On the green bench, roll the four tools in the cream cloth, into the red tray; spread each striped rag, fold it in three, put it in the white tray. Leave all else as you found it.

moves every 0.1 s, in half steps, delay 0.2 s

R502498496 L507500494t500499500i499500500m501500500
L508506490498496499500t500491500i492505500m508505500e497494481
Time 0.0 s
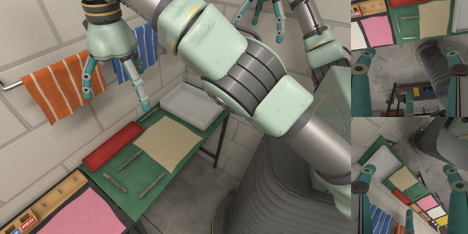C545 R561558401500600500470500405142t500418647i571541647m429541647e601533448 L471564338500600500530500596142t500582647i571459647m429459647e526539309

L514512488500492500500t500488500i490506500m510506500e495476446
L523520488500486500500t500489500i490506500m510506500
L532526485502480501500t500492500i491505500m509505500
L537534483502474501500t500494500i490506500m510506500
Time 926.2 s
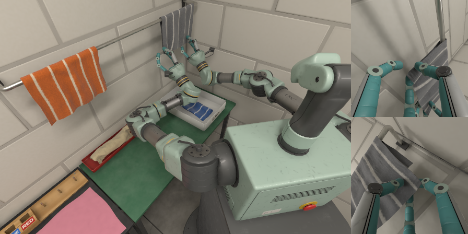C545 R513610502451444567467583545022t500480647i516509647m484509647e591619416 L484605462446444563536417457024t500519647i520489647m485491647e461641381

R512494498t500506500i495497500m505497500 L510494502t500495500i496503500m504502500
Rt500506500i495497500m506497500 L508496501t500495500i496503500m505503500
R510494496t500506499i495497499m506497499 L509496499t500495500i496503500m505503500
R510496496t500506499i495497499m506497499 L509496499t500495500i495502500m505503500
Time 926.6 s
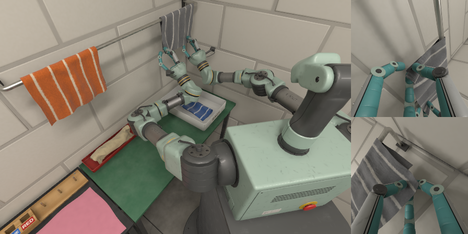C545 R514609502451444567467583545009t500487647i511506647m490506647e592619416 L486605463447444563536417457013t500513647i515491647m489494647e463641382

Rt500506499i495497499m506497499 L509496499t500495500i495502500m505503500
R508496497i495497499m506496499 L509498499t500495500i495502500m506503499
R507496494t500502499i494496499m502498499 Lt500494499i495503500m506504499
R507496494i493496499 L505498498t500493499i495503500m507505498
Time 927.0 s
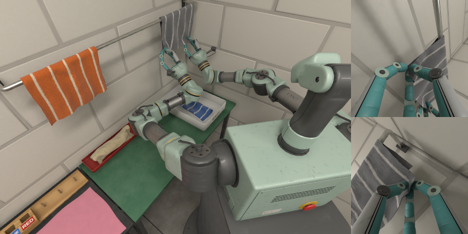C545 R515609502451444567467583545002t500490648i508505648m493505648e593619417 L487605464447444563536417457004t500509648i510494647m493495648e463641383

R507496494t500504498i494496498m505497497 L505496498t500497499i495503500m503503498
Rt500516491i483489487m519489487 L506496496t500497498i494504499
Rt500527483i471482472m532481473 Li492505498
R507496494t500535475i463477459m540477459 Lt500490495i490506494m511508493
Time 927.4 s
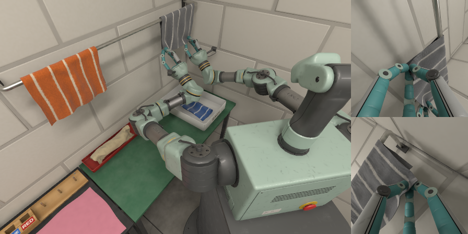C545 R515609502451444567467583545000t500490648i505504648m494504648e594618417 L487605464447444563536417457002t500509649i508495649m493495649e464641383

Rt500534475i464478460 L503496497t500477487i476514480m526516480
Lt500467477i465521464m537523464
L505496498t500465473i461523458m540525457
Ri465478461 Lt500466474i463523460m539526458
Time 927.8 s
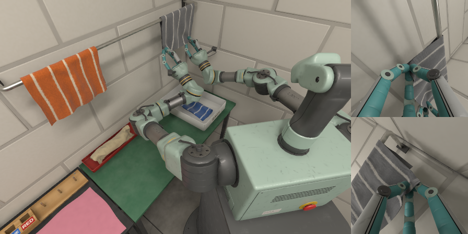C545 R516609502451444567467583545000t500491647i503504647m494503648e594618417 L487605463447444563536417457000t500507648i506495648m494494648e464641383

R504498495m539478460 Li464523461
Ri466478462
hold
hold
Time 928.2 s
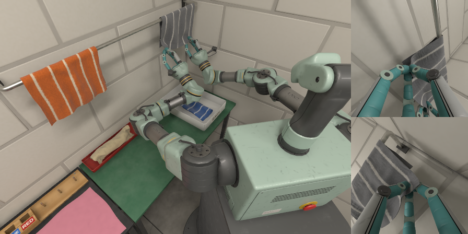C545 R516609502451444567467583545000t500491647i503504646m494503648e594618417 L488605463447444563536417457000t500507648i504495647m496493648e464641383

hold
hold
R505496493 L504498495
hold
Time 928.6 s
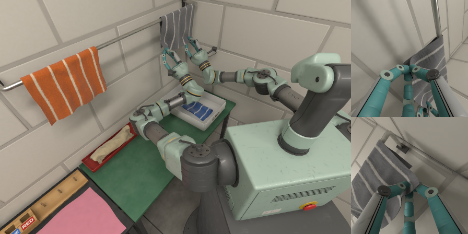C545 R516609502451444567467583545000t500491647i503504646m494503648e595618417 L488605463447444563536417457000t500507648i504495647m496493648e464641383

hold
L503496497
hold
hold
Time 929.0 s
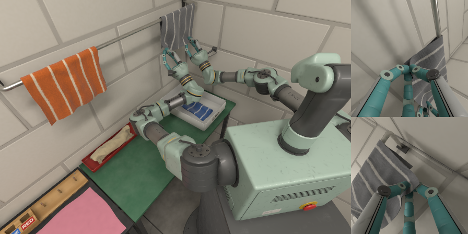C545 R516609502451444567467583545000t500491647i503504646m494503648e595618417 L488605463447444563536417457000t500507648i504495647m496493648e464641383

R507496494 L504496495
R508496490498500499500 L508496492498500499500
R513494486494500498500 L510496487496500498500
R514494482493500497500 L511496483493500495500
R517494479493500495500 L513496479493500495500
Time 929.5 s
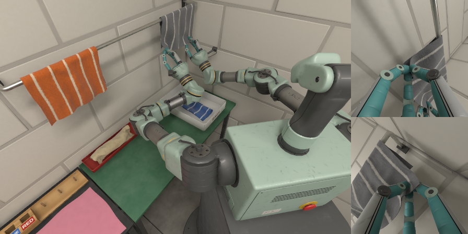C545 R516609501451444567467583545000t500491647i503504646m494503648e597617418 L488605463446445564536417457000t500507648i504495647m496493648e464642383

R519494475493500495500 L516496478492500494500
R519494475492500494500 L516496478492502494500
R519494475492500494500 L516496478492502494500
R518494477492500494500 L514496478493502495500
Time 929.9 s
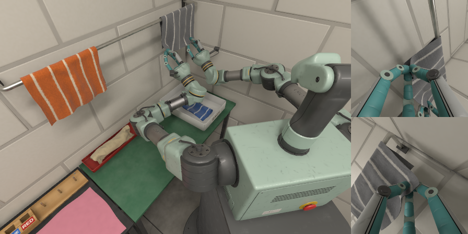C545 R519609498449450570470586540000t500491647i503504646m494503648e605613420 L490605459445450567532413462000t500507648i504495647m496493648e465643382

R517496479493500495500 L513496479493500495500
R514494482495500496500 L511496483495500496500
R510494487495500496500 L509496489495500496500
R506496492 L506496492
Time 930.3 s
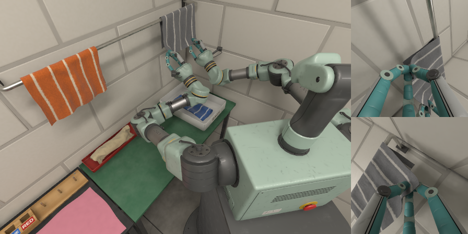C545 R521609495448454572473589537000t500491647i503504646m494503648e611609421 L492605457444454569530411465000t500507648i505495647m496493648e465645382

hold
hold
hold
hold
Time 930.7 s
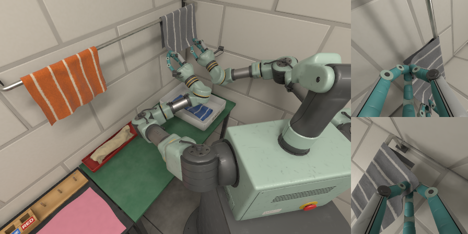C545 R522609494447456573474590535000t500491647i503504646m494503648e612608421 L493605455443456570528410466000t500507648i505495647m496493648e466645382

hold
hold
hold
R501496498
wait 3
B499499500
B494495500
B485486500
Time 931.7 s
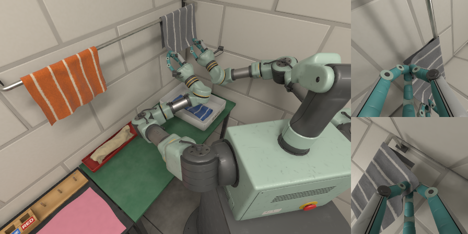C545 R522609494447456573474590535000t500491647i503504646m494503648e612608421 L493605456443456570528410466000t500507648i505495647m496493648e466645382

B474475500
B465466500
B459460500
B456457500
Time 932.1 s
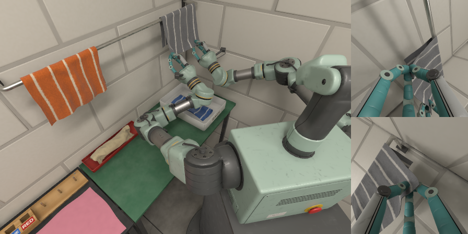C545 R529609488447457573474590535000t500491647i503504646m494503648e623607413 L499606450443456570528410466000t500507648i505495647m496493648e476645374

B456457500
B460461500
L494502504 B467468500
B476477500
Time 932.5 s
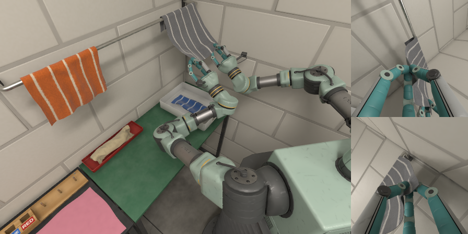C545 R551608472447456573474590536000t500491647i503504646m494503648e642608398 L522604434444456570528410466000t500507648i505495647m496493648e496645359

B486487500
hold
hold
hold
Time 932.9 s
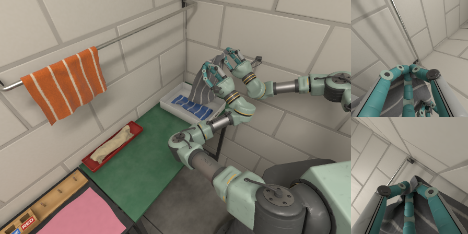C545 R561608465447456573474590535000t500491647i503504646m494503648e649608392 L532604426444456570529410466000t500507648i505495647m496493648e504645353

hold
hold
hold
hold
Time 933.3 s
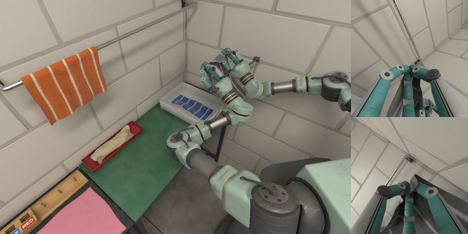C545 R559609466447456573474590535000t500491647i503504646m494503648e650608393 L530605428443456570528410466000t500507648i505495647m496493648e504645354

hold
hold
hold
R503496497
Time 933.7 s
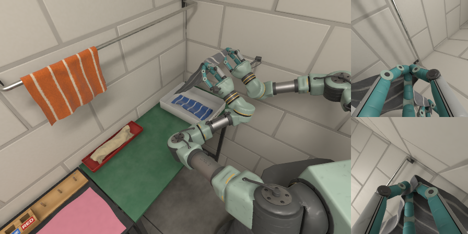C545 R560609465447456573474590535000t500491647i503504646m494503648e650608392 L531605427443456570528410466000t500507648i505495647m496493648e504645354

hold
hold
hold
hold
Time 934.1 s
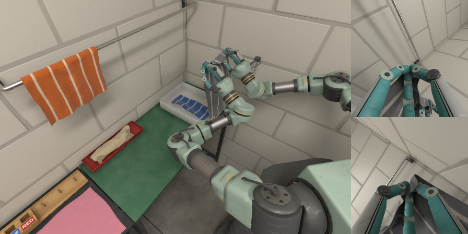C545 R560609465447456573474590535000t500491647i503504646m494503648e650608392 L531605427443456570528410466000t500507648i505495647m496493648e504645354

hold
hold
hold
hold
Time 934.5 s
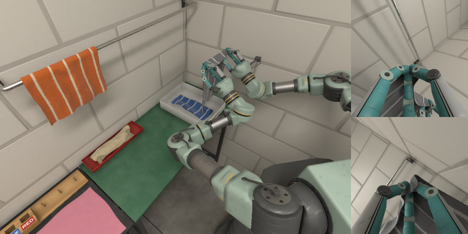C545 R560609465447456573474590535000t500491647i503504646m494503648e650608392 L531605427443456570528410466000t500507648i505495647m496493648e504645354

hold
hold
hold
hold
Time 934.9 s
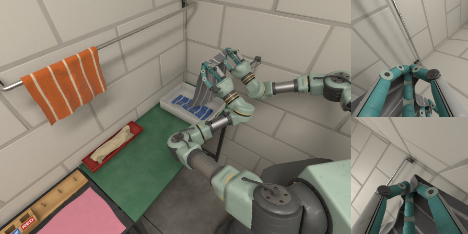C545 R560609465447456573474590535000t500491647i503504646m494503648e650608392 L531605427443456570528410466000t500507648i505495647m496493648e504645354

hold
hold
hold
hold
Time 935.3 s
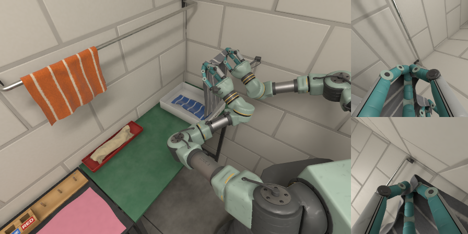C545 R560609465447456573474590535000t500491647i503504646m494503648e650608392 L531605427443456570528410466000t500507648i505495647m496493648e504645354

hold
hold
hold
hold
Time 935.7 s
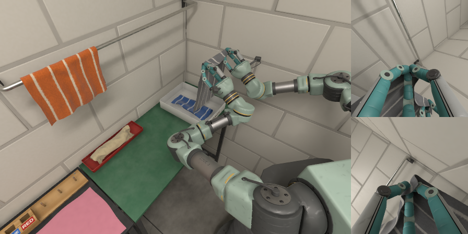C545 R560609465447456573474590535000t500491647i503504646m494503648e650608392 L531605427443456570528410466000t500507648i505495647m496493648e504645354

hold
hold
hold
hold
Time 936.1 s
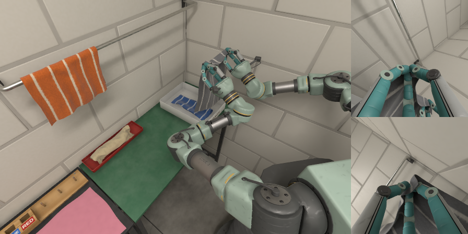C545 R560609465447456573474590535000t500491647i503504646m494503648e650608392 L531605427443456570528410466000t500507648i505495647m496493648e504645354

hold
hold
hold
hold
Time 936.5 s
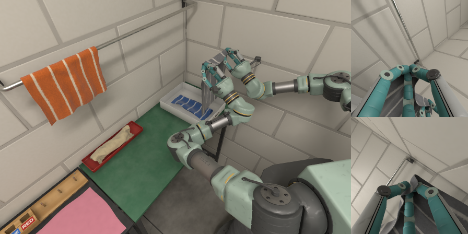C545 R560609465447456573474590535000t500491647i503504646m494503648e650608392 L531605427443456570528410466000t500507648i505495647m496493648e504645354

hold
hold
hold
hold
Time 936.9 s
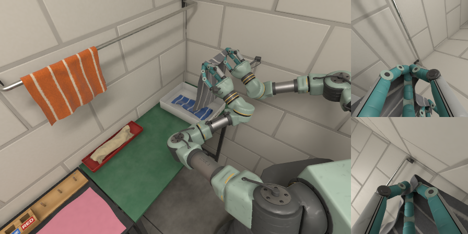C545 R560609465447456573474590535000t500491647i503504646m494503648e650608392 L531605427443456570528410466000t500507648i505495647m496493648e504645354

hold
hold
hold
hold
